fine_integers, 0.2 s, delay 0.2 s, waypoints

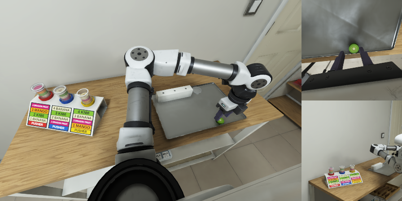R 452 -414 51, 1 0 -100, 11 -99 0, 46. Base. Head -15 49. Camera 245 -21 505, 63 -17 -75, -26 -97 0
45202,-41397,5069,31344,1731,132,4573,0,0,0,-2653,8528

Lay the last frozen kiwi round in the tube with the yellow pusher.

45014,-42092,3991,31288,1677,142,4573,3,3,1,-2650,8529
